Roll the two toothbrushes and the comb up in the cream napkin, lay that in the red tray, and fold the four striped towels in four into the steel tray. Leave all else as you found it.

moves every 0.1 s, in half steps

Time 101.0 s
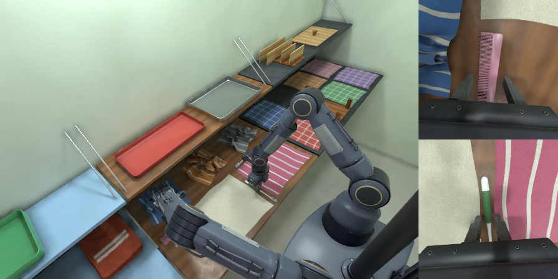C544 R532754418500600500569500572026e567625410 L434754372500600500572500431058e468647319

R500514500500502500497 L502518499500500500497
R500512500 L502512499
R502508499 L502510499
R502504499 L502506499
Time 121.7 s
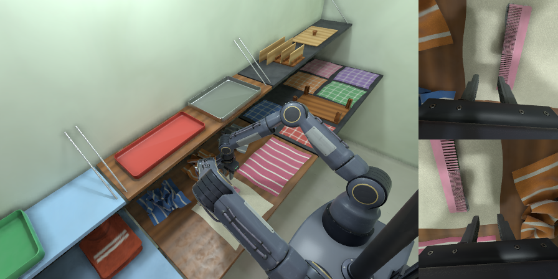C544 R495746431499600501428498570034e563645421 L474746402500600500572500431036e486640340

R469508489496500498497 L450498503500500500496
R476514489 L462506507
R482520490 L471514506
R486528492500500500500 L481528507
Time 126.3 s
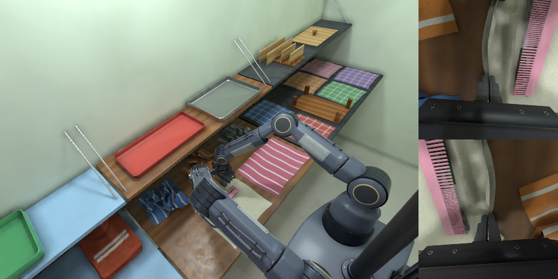C544 R491758427500600500428500570002e556654419 L467758402500600501572500431002e481651341

hold
hold
hold
hold
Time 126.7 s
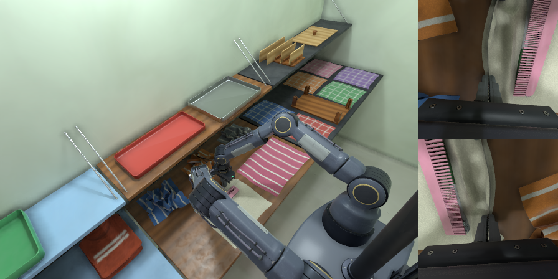C544 R491758427500600500428500570002e556654419 L467758402500600501572500431002e481651341

Le507500507
Le517494515
Le525490522
Le528488522
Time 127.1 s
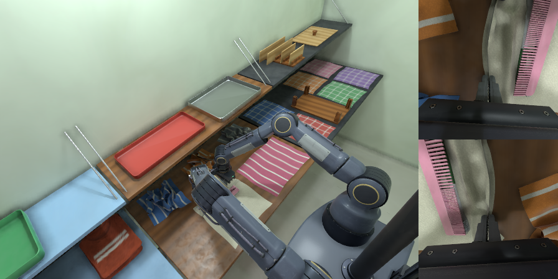C544 R491758427500600500428500570002e556654419 L467758402500600501572500431002e484649344

R503498498501500502500 L503494498501500502500e526486519
R505484497506500506500 L505480497507500507500e522468505
R507468496511500510500 L506466494510500513500
R509460492513500513500 L509460492514500515500
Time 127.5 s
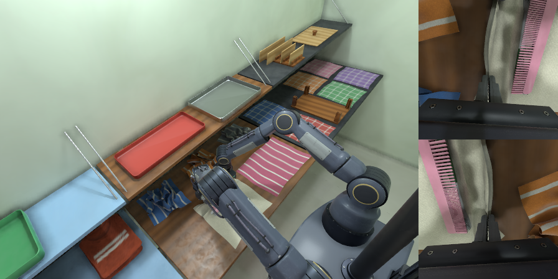C544 R492755427496600504428494570002e557649418 L467754402496600504572506431002e489642345

R510466489514500515500 L511466488514500515500
R511470488518500517500e515446483 L513470487516500518500
R515474486520500521500 L517474485517500520500
R520478483521500522500 L520478483520500521500
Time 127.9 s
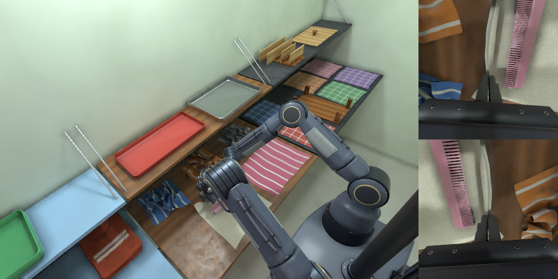C544 R494749425484597516430477568002e560637414 L470748399484597516570523432002e497630343

R521482480520500521500 L521484480520500521500
R521488477520500521500 L522488479521500522500
R521492480520500521500 L522492479518500522500
R521492485518500517500e460468398 L520496483516500518500
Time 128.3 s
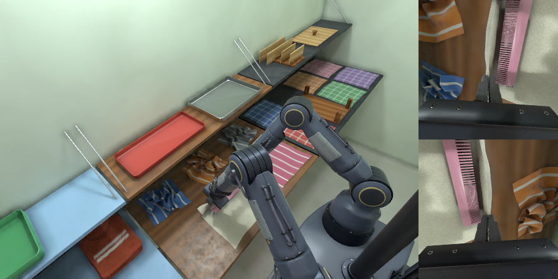C544 R498746421470591530435458563002e555625397 L474746395470591529565542437002e515624348

R517494485513500513500e479486444 L513496487513500513500
R518502491509502511500e501500502 L513498490510500513500
R514502489510500513500 L513498490510500513500
R516500488515500517500 L517502485515500517500
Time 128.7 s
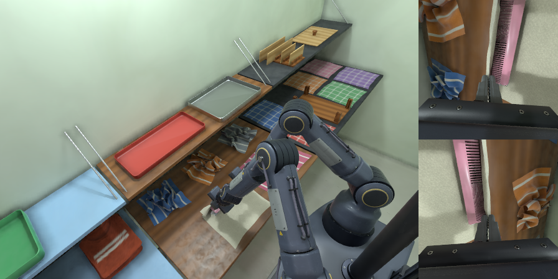C544 R501746418462585537439447559002e554624393 L477746393462585537561553441002e532626355

R517502482519500519500 L519506481519500519500
R519508478520500521500 L521508480521500522500
R516510480520500521500 L518510479518500522500
R510508486512500516500 L510506486511500514500e557554516
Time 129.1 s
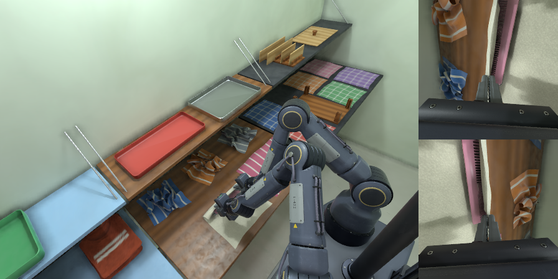C544 R505747415452574547447432551002e554630402 L481747389451573548552568449002e556641362

L503502493506500506500e516520507
hold
hold
hold
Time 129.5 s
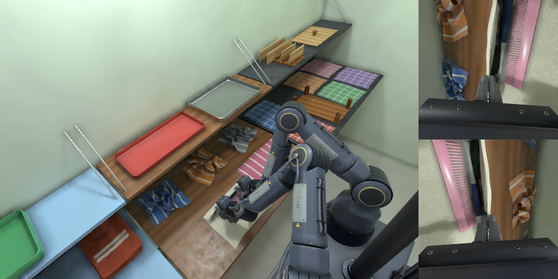C544 R505748414449571549449429549002e553632403 L481748389449571549551571451002e558643363

hold
R504490495 L504490495
R507482493 L509482492
R510478489 L510478489
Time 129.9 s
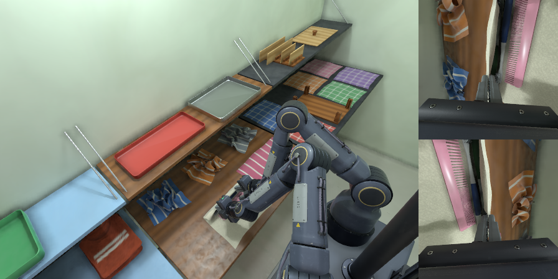C544 R506746413449571549449429549002e554631402 L482746388449571549551571451002e558642362

R510480489 L510480489
R510480489 L508482490
R511482491 L511482491
R511482491 L510482489
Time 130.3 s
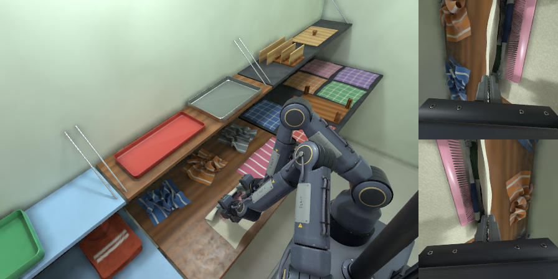C544 R508742411449571549449430549002e556627401 L483742386449571549551571451002e560638360

R510484489 L510484489
R511484488 L511484488
R513484487 L513484487
R513484487 L511484488
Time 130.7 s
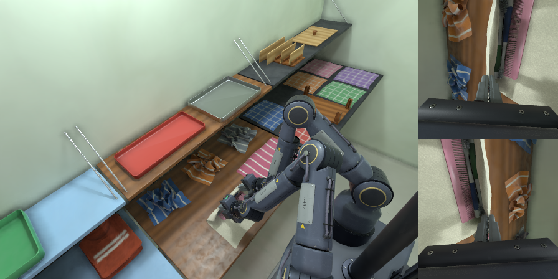C544 R510739409449571549449430549002e558624400 L486739384449571549551571451002e562635357

R511488488 L511488488
R507492493
L502496496
hold
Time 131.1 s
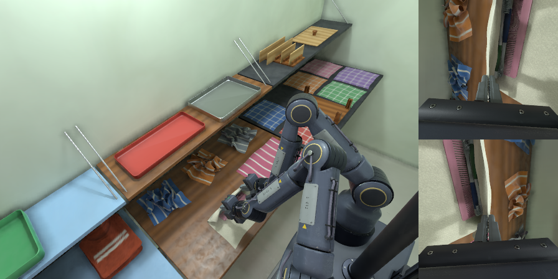C544 R511738408449571549449430549002e559623399 L487738383449571549551571451002e563633356

hold
hold
hold
hold
hold
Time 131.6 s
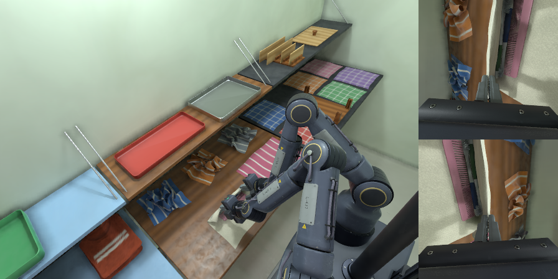C544 R511738408449571549449430549002e559623399 L487738383449571549551571451002e563633356

hold
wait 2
Le487490499
Le476484496
R502500496 L502500496e473482495
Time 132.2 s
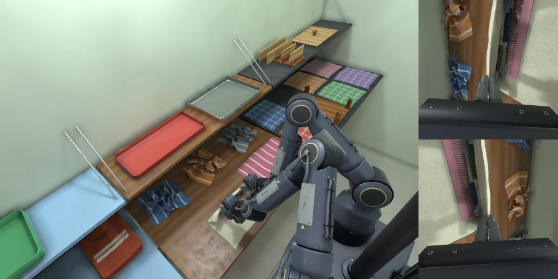C544 R511738408449571549449430549002e559623399 L487738383449571549551571451002e561631356

R506504491 L507504493e487494499
R511508488 L511508488e502502503
R513512487499500498500 L515512486499500498500e509510506
R515516486 L515516486e507514507
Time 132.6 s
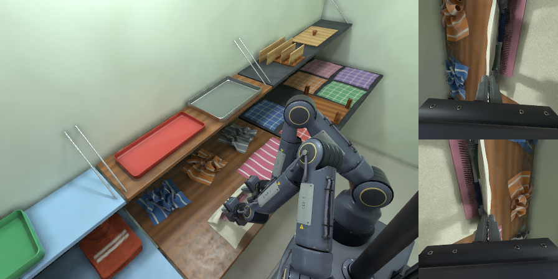C544 R513740406450572548449430550002e558624399 L489740381450571549551570451002e560631356

R515518486 L513518487497500499500e507516507
R513520487499500498500 L512520485e506520510
R513522487498500497500 L513522487498500497500e505520511
R513526487498500497500 L513528487498500497500e500522512
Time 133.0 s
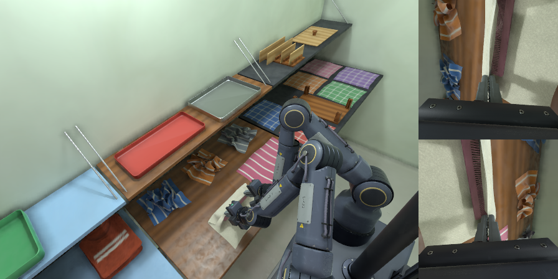C544 R516744403451573547447432551002e555627400 L492744378451573548552569449002e562635358

R511530488498500497500 L510530489498500497500e496522512
R507528493496500498500 L508528490498500497500e491520513
R504526495 L504526495e488518515
R503522498 L503522498e487516513
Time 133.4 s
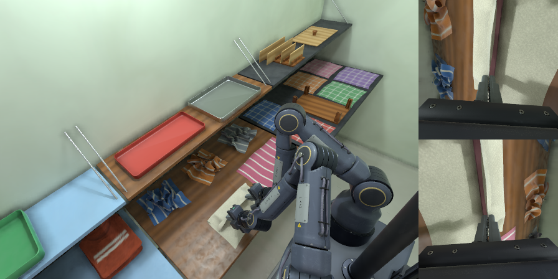C544 R517750402452574546447433552002e552633401 L493750377452574547553567449002e561639360

R502520499 L502520499e483514511
R500514500 L499516498500500500500e484510508
R499508498
hold
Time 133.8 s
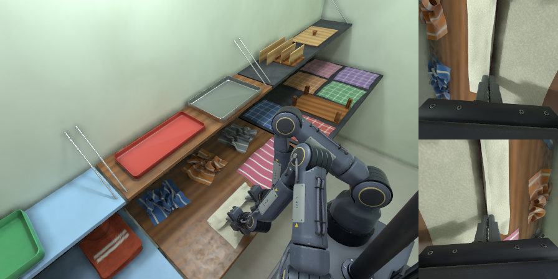C544 R517753402452575546446433552002e550636402 L493753377452574547553567449002e558642362

hold
hold
R502498499500500500512 L502498499500500500512
hold
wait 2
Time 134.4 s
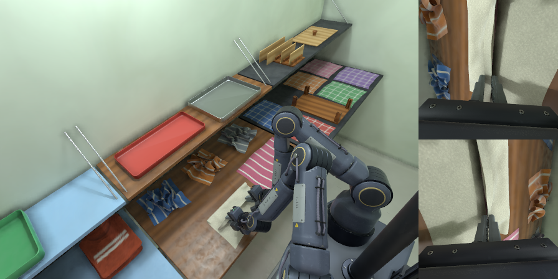C544 R517753402452575546446433552002e550636402 L493753377452574547553567448014e558641362

hold
hold
hold
hold
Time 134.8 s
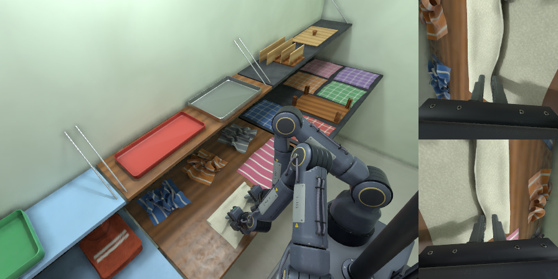C544 R517753402452575546446433552014e550636402 L493753377452574547553567448014e558641362

hold
R501500497
hold
hold
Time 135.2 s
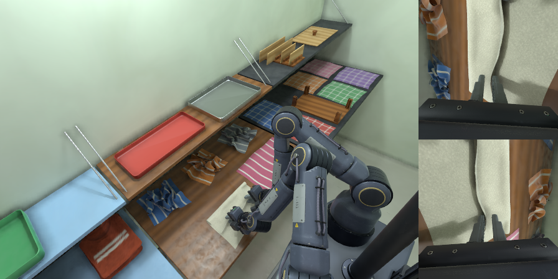C544 R517753402452575546446433552014e550636402 L493753377452574547553567448014e558642362

hold
hold
hold
hold
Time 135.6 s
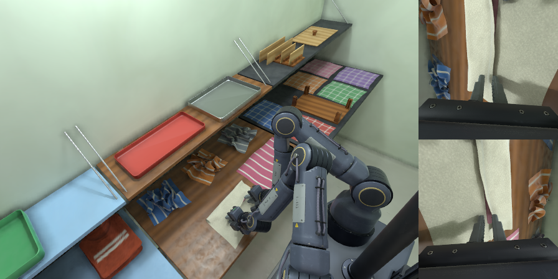C544 R517753402452575546446433552014e550636402 L493753377452574547553567448014e558642362

hold
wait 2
R497498502500500500510 L497500502500500500510
R493498504 L493500504
R493498507 L493500504
